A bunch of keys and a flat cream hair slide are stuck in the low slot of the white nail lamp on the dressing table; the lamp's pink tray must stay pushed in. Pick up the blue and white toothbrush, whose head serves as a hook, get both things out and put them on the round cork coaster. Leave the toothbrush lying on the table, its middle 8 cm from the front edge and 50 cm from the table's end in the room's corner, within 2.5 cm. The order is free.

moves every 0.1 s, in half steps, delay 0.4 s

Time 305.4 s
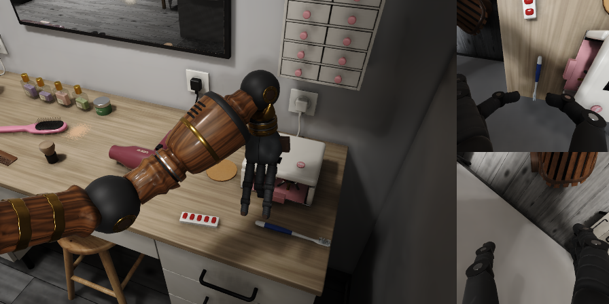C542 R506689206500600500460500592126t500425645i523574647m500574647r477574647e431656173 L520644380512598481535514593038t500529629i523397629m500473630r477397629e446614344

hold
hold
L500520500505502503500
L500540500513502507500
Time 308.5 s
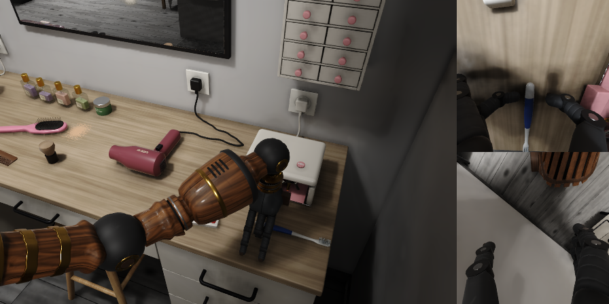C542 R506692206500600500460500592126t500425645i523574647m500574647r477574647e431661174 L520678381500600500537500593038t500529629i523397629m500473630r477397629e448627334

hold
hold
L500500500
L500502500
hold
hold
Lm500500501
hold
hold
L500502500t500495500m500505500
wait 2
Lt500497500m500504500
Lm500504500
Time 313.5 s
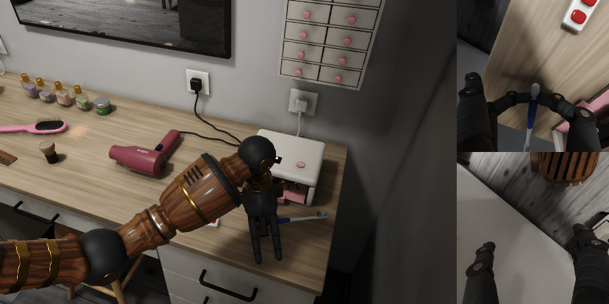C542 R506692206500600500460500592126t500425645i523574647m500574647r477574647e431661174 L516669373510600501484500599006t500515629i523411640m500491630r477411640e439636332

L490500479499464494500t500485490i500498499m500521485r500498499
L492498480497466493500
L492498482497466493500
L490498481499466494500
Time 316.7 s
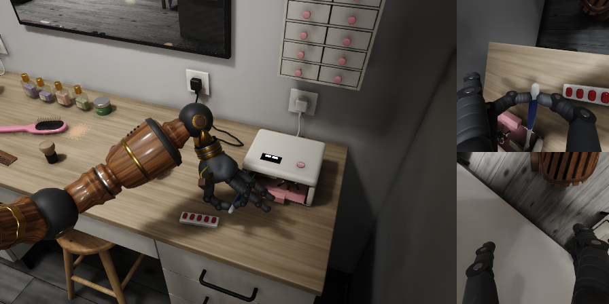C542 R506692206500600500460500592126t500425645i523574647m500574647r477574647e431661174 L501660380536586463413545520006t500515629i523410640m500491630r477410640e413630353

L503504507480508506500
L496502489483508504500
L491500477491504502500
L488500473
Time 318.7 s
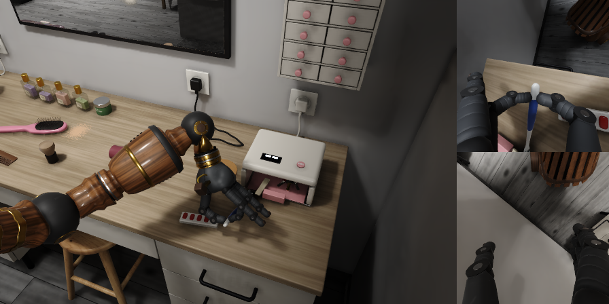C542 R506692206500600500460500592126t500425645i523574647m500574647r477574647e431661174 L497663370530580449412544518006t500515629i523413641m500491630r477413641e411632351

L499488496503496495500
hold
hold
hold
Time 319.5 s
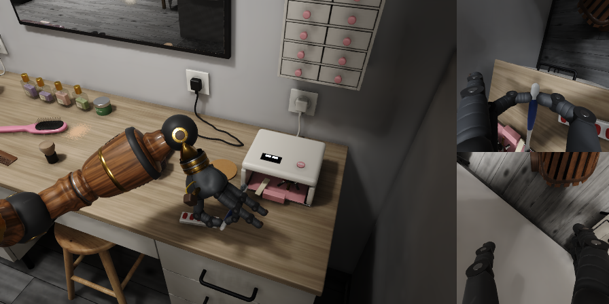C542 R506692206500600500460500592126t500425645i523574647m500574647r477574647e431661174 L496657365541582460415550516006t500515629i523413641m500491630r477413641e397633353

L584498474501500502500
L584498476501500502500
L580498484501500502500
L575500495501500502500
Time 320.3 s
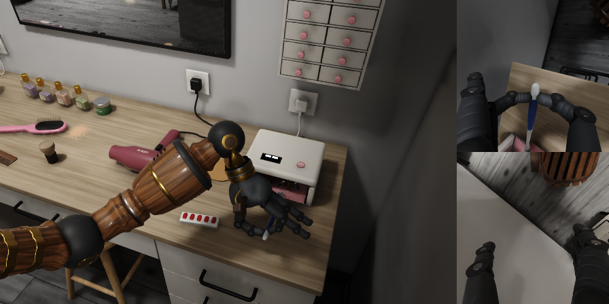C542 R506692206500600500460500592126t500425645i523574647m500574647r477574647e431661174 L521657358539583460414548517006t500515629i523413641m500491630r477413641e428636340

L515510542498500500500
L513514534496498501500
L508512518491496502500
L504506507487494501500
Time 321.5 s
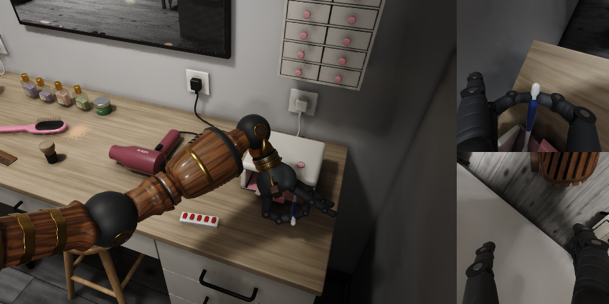C542 R506692206500600500460500592126t500425645i523574647m500574647r477574647e431661174 L536661371544579458411546494006t500515629i523413641m500491630r477413641e443623343

L501494494517492506500
L495496478524508510500
L492506471528516513500
L494518474527518515500
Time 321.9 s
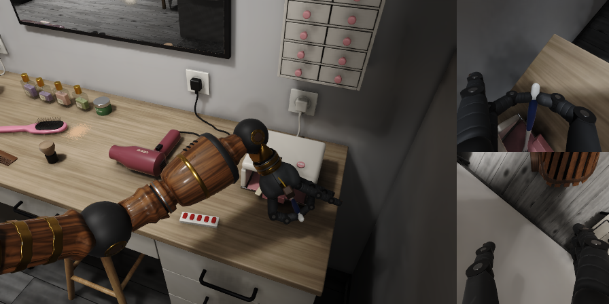C542 R506692206500600500460500592126t500425645i523574647m500574647r477574647e431661174 L540660373553580471416546472006t500515629i523413641m500491630r477413641e440628341

L494524472527520515500
L494526472527520515500t500484487m500521488
L494526474527520517500
L494526474525520516500
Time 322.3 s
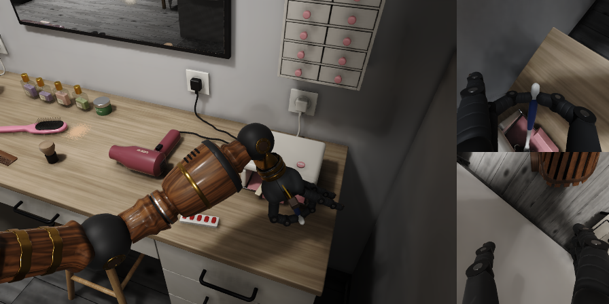C542 R506692206500600500460500592126t500425645i523574647m500574647r477574647e431661174 L539660370548586484413545481006t500515629i523413641m500491630r477413641e441631336

L493522476523516514500
L494518480518512510500
L497510487511508507500
hold
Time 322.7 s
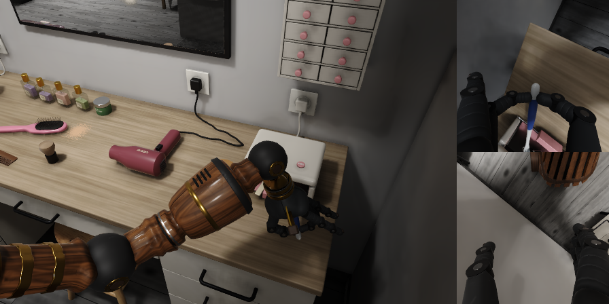C542 R506692206500600500460500592126t500425645i523574647m500574647r477574647e431661174 L538666365536593496407536503006t500515629i523413641m500491630r477413641e444635328

hold
hold
L505492515491496494500
L509484531482492488500
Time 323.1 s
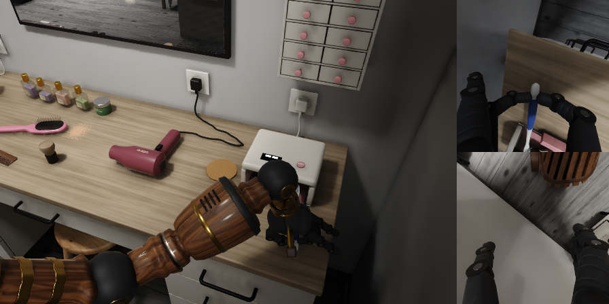C542 R506692206500600500460500592126t500425645i523574647m500574647r477574647e431661174 L537670361529596505405528516005t500515629i523413641m500491630r477413641e446638321

L511478542477490484500
L510478545475490484500
L512474546474490481500
L512476546474490481500
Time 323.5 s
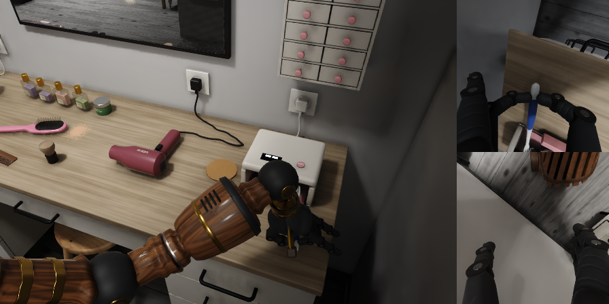C542 R506692206500600500460500592126t500425645i523574647m500574647r477574647e431661174 L537670362530595503406529515005t500515629i523413641m500491630r477413641e446637323

L512476546474488481500
L512480544475490482500
L510496535480494487500
L507510524485498494500
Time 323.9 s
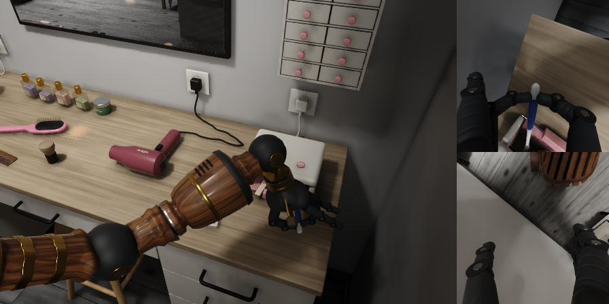C542 R506692206500600500460500592126t500425645i523574647m500574647r477574647e431661174 L540665371541590489409542501005t500515629i523413641m500491630r477413641e444631334

L504510511482506496500
L500504502479514495500
L496500491484518496500
L494498480494518499500
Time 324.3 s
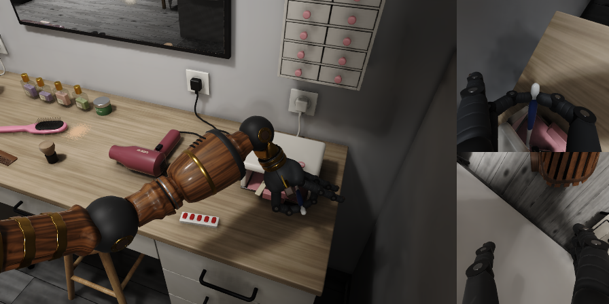C542 R506692206500600500460500592126t500425645i523574647m500574647r477574647e431661174 L543662380552582477415551487005t500514629i523413641m500491630r477413641e444623342

L494500474498516500500
L491500475498518501500
L489500477500520502500
L487498478500522500500
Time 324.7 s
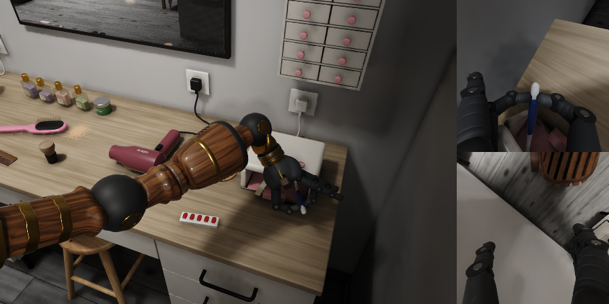C542 R506692206500600500460500592126t500425645i523574647m500574647r477574647e431661174 L543663380552576462415552488006t500514629i523413641m500491631r477413641e449614345

L485500478498520500500
L485498478498518500500
L483500476500514500500
L483500476500510498500
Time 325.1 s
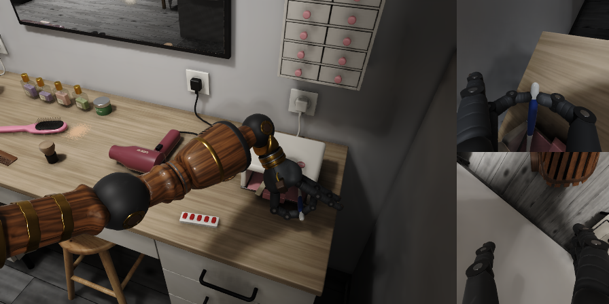C542 R506692206500600500460500592126t500425645i523574647m500574647r477574647e431661174 L541663375546576455414551499006t500514629i523413641m500491631r477413641e450613345

L484502474499506498500
L486502474
L484502474500502498500
L484502474
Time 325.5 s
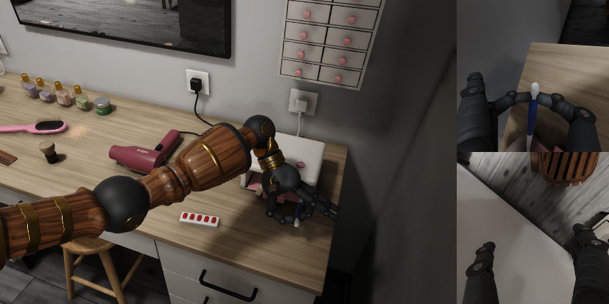C542 R506692206500600500460500592126t500425645i523574647m500574647r477574647e431661174 L538663370540576449415552510006t500514629i523413641m500491631r477413641e449615344

L486502474500502498500
L487502476500500498500
L487502476
L489500479500498498500
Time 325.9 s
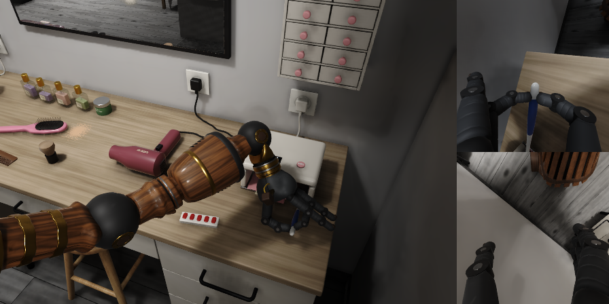C542 R506692206500600500460500592126t500425645i523574647m500574647r477574647e431661174 L535663364540576448416553513006t500514629i523413641m500491631r477413641e443624342

L490500479
L490502481502498500500
L492502482502498500500
L494504482502498499500
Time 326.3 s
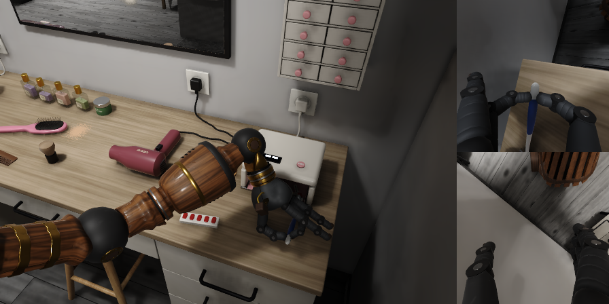C542 R506692206500600500460500592126t500425645i523574647m500574647r477574647e431661174 L532664359541576449417554514006t500514629i523413641m500491631r477413641e438630340

L493504484
L493502484501498502500
L488492483512498503500
L481482483526498504500
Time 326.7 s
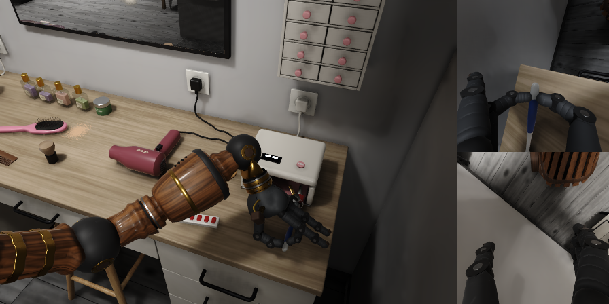C542 R506692206500600500460500592126t500425645i523574647m500574647r477574647e431661174 L530664355542577451417554514006t500514629i523413641m500491631r477413641e434635338

L469486491532502505500
L459498501533508508500
L453506507533510510500
L453508507533510510500
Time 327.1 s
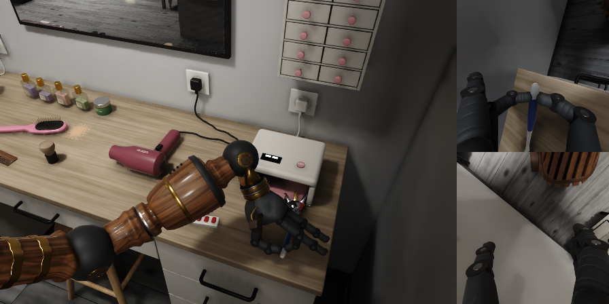C542 R506692206500600500460500592126t500425645i523574647m500574647r477574647e431661174 L528664352542579456417553515005t500514629i523413641m500491631r477413641e431638335

L454508506533512510500
L454508506532512512500
L458506505528508511500
L466504504523506507500
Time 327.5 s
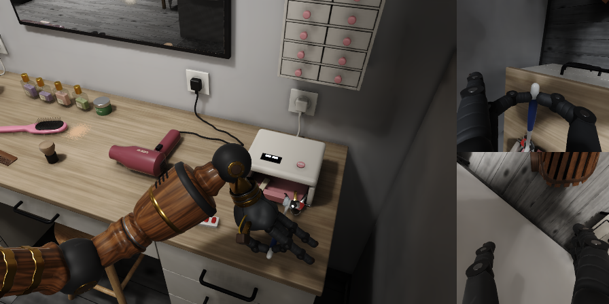C542 R506692206500600500460500592126t500425645i523574647m500574647r477574647e431661174 L519664352537590475415543530005t500514629i523413641m500491631r477413641e426643332

L481502504514504503500
L494502501
hold
hold
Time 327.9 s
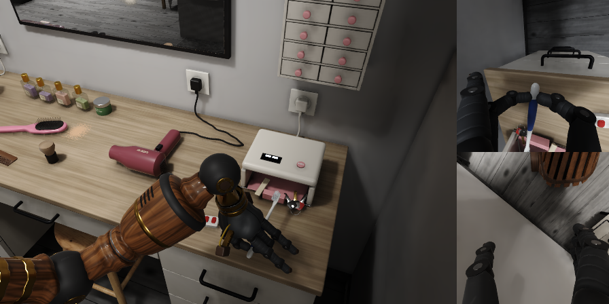C542 R506692206500600500460500592126t500425645i523574647m500574647r477574647e431661174 L509665353529596494415528545005t500514629i523413641m500491631r477413641e421647328

hold
L495490511490498500500
L491482521478496499500
L485478529470496497500
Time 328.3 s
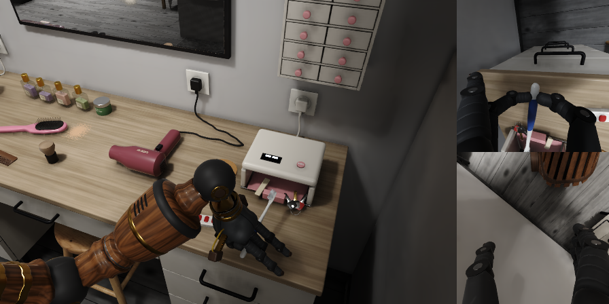C542 R506692206500600500460500592126t500425645i523574647m500574647r477574647e431661174 L507666354528596499416524548005t500514629i523413641m500491631r477413641e420649326

L484476531466494496500
L484472533466492496500
L485474536466494496500
L494480544468494497500
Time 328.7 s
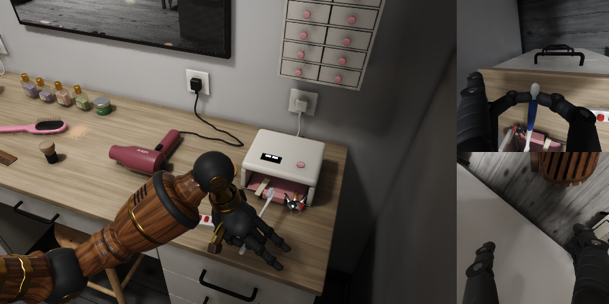C542 R506692206500600500460500592126t500425645i523574647m500574647r477574647e431661174 L506664356528596493415528545005t500514629i523413641m500491631r477413641e418646332

L506486553474496498500
L515498557486498499500
L522506554
L525508553500500500500
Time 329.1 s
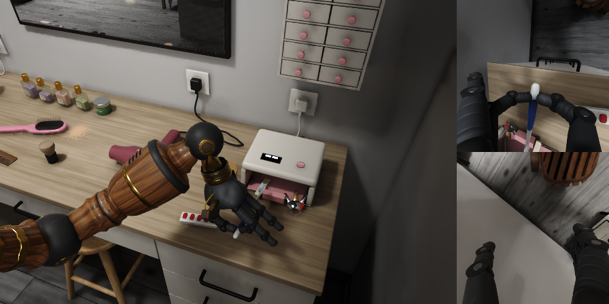C542 R506692206500600500460500592126t500425645i523574647m500574647r477574647e431661174 L503659362531590470414540533005t500514629i523413641m500491631r477413641e413638345

L525508549498500501500
L518516539
L511522525498500501500
L505516514489504504500
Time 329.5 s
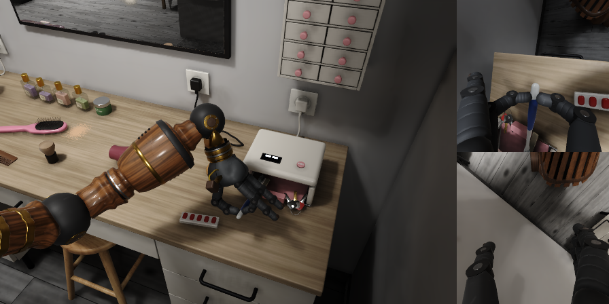C542 R506692206500600500460500592126t500425645i523574647m500574647r477574647e431661174 L506658374533585460414545525005t500514629i523413641m500491631r477413641e419631350

L500506502482508506500
L493500486486508505500
L487500476
L482502473
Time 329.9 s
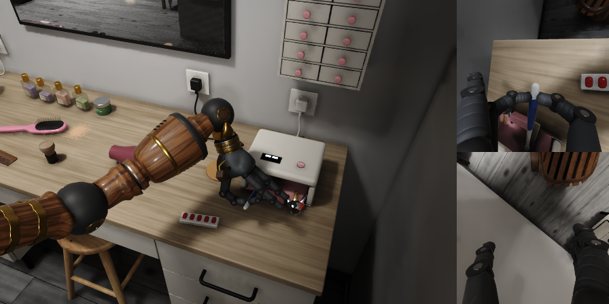C542 R506692206500600500460500592126t500425645i523574647m500574647r477574647e431661174 L510661383531585457414544524005t500514629i523413641m500491631r477413641e428625352

L482500473
L486502472
L488502473
L486504472
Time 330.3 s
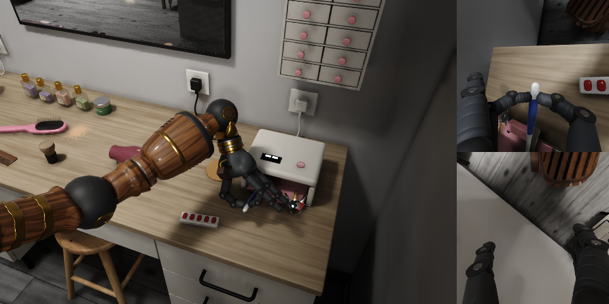C542 R506692206500600500460500592126t500425645i523574647m500574647r477574647e431661174 L509662380527581448414544525006t500514629i523413641m500491631r477413641e431622352

L484504472
L484506474
L485506476
L487510476
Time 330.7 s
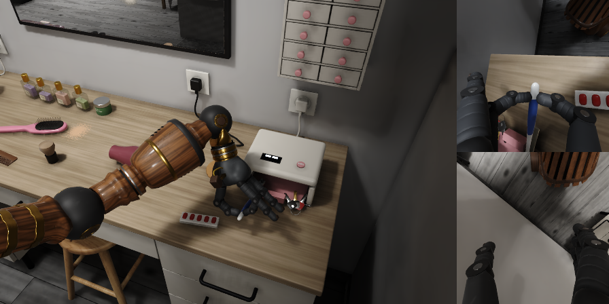C542 R506692206500600500460500592126t500425645i523574647m500574647r477574647e431661174 L506663375527582449414544525006t500514629i523413641m500491631r477413641e424628350

L486510474
L484508472500498500500
L484500472502496499500
L491480477506490493500
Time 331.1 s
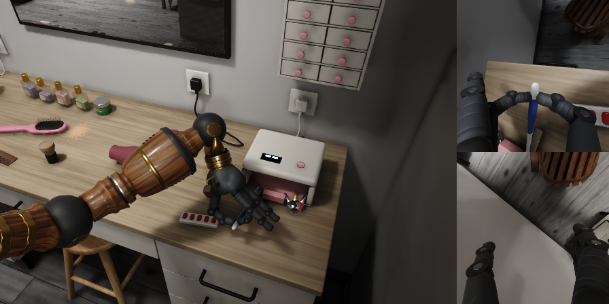C542 R506692206500600500460500592126t500425645i523574647m500574647r477574647e431661174 L502664369527582449414544525006t500514629i523413641m500491631r477413641e418632349

L499460485509484490500
L505456489509484488500
L506464491507486489500
L503480495503492495500
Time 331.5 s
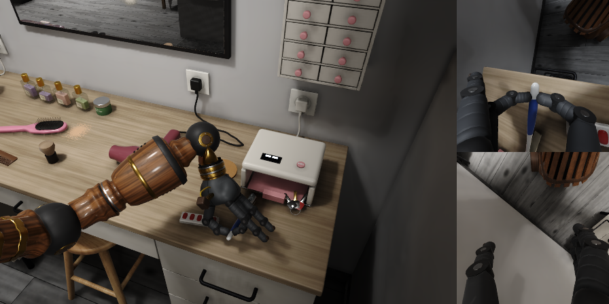C542 R506692206500600500460500592126t500425645i523574647m500574647r477574647e431661174 L499665363528582450413544524006t500514629i523413641m500491631r477413641e412636348

L500492498
hold
hold
R500494500 L500494500
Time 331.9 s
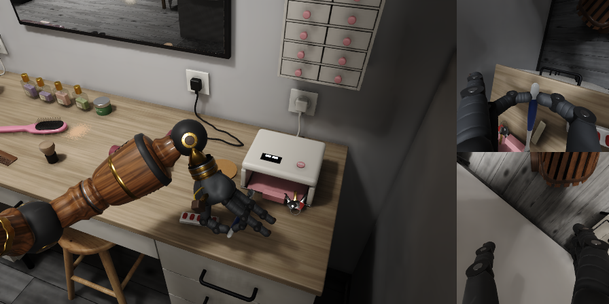C542 R506692206500600500460500592126t500425645i523574647m500574647r477574647e431661174 L500657360540582460415550517005t500514629i523413641m500491631r477413641e403636349

R500482500e500482498 L500482500e498482500
R500466500e499464498 L500466500e498464500
R499454498e500456498 L498454500e498456501
R499450498e502460500 L499450498e500456502
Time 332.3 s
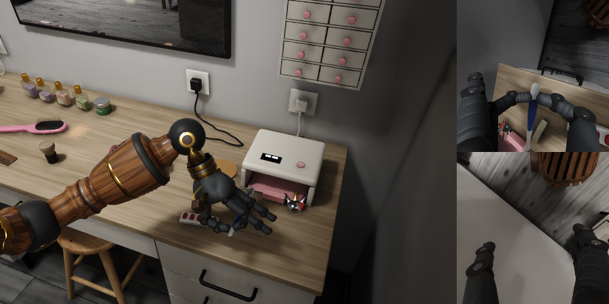C542 R506692206500600500460500592126t500425645i523574647m500574647r477574647e431661174 L500656360541582460415550517005t500514629i523413641m500491631r477413641e402636350

R500452500e502460500 L500452500e500458502
R500462500e500460500 L500462500e498460500
R500478500e496464499 L500478500e497470497
hold
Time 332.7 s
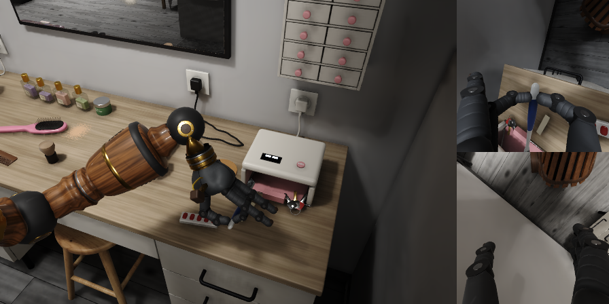C542 R506684206500600500460500592126t500425645i523574647m500574647r477574647e431655173 L500648360541582460415550516005t500514629i523413641m500491631r477413641e402629350

hold
hold
hold
hold
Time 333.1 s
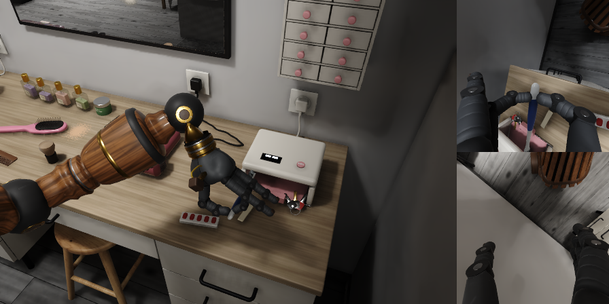C542 R506677206500600500460500592126t500425645i523574647m500574647r477574647e431646173 L500641360541582460415550517005t500514629i523413641m500491631r477413641e402621350

L484502508502508499500
L467508517506520499500
L453514526509528498500
L446518530509534498500
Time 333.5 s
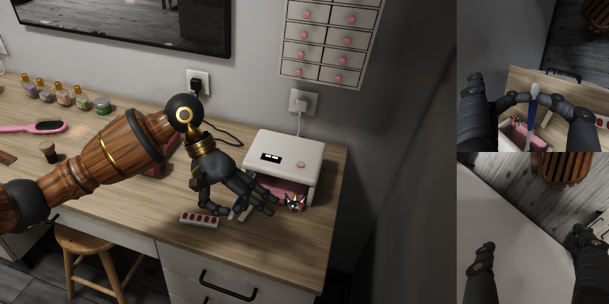C542 R506678206500600500460500592126t500425645i523574647m500574647r477574647e431646173 L500642360541582460415550516005t500514629i523413641m500491631r477413641e402621350

L443520532511536498500
L443520532511536498500
L443518532510536500500
L441518531510536500500
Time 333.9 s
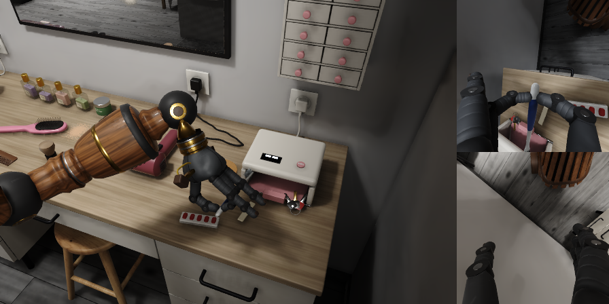C542 R506677206500600500460500592126t500425645i523574647m500574647r477574647e431646173 L492644365535584458420550532005t500514629i523413641m500491631r477413641e398618352

L442518529511536498500
L443520532511536498500
L443520532511536498500
L444518530511536498500
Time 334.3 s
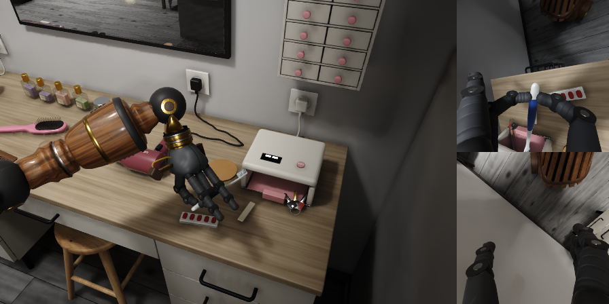C542 R506677206500600500460500592126t500425645i523574647m500574647r477574647e431646173 L480648372524587456432547556005t500514629i523413641m500491631r477413641e392614356

L442518529510536500500
L441518531510534500500
L443520532511534498500
L444520530511536498500
